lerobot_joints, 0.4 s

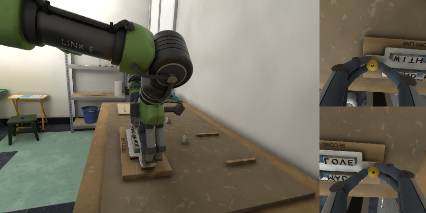R joints -3 3 76 39 -86 79, 459 -133 860, 0 -1 -100, 15 -99 1, 19, tips 0 -18 145, 12 17 145, -12 18 146. L joints -9 2 77 40 -77 89, 461 92 860, 1 1 -100, -3 -100 -1, 19, tips 0 19 145, 12 -16 145, -12 -17 146. Torso joints 814. Base. Camera 379 -473 1080, 28 92 -27, 96 -27 7
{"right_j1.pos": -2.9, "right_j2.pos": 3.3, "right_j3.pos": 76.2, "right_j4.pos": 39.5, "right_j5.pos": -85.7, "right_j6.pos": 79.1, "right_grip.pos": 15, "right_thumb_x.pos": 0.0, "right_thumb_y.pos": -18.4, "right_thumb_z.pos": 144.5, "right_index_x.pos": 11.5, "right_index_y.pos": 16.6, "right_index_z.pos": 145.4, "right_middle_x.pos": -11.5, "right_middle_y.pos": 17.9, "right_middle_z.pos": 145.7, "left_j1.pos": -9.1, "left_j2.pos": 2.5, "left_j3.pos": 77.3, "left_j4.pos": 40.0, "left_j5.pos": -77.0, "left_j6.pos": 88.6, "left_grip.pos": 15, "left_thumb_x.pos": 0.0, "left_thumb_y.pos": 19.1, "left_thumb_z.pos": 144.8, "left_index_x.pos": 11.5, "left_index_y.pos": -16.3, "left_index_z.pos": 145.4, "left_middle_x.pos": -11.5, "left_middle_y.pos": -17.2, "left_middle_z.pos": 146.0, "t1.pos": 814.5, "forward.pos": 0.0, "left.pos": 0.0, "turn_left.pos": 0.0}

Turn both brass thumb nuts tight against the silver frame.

{"right_j1.pos": -7.3, "right_j2.pos": -6.4, "right_j3.pos": 86.8, "right_j4.pos": 27.8, "right_j5.pos": -48.9, "right_j6.pos": 134.4, "right_grip.pos": 2, "right_thumb_x.pos": 0.0, "right_thumb_y.pos": -9.8, "right_thumb_z.pos": 141.5, "right_index_x.pos": 11.5, "right_index_y.pos": 11.6, "right_index_z.pos": 144.4, "right_middle_x.pos": -11.5, "right_middle_y.pos": 11.4, "right_middle_z.pos": 143.8, "left_j1.pos": -12.1, "left_j2.pos": 13.5, "left_j3.pos": 63.2, "left_j4.pos": 26.3, "left_j5.pos": -106.7, "left_j6.pos": 42.5, "left_grip.pos": 3, "left_thumb_x.pos": 0.0, "left_thumb_y.pos": 9.2, "left_thumb_z.pos": 141.8, "left_index_x.pos": 11.5, "left_index_y.pos": -11.9, "left_index_z.pos": 143.7, "left_middle_x.pos": -11.5, "left_middle_y.pos": -9.7, "left_middle_z.pos": 143.9, "t1.pos": 814.4, "forward.pos": 0.0, "left.pos": 0.0, "turn_left.pos": 0.0}
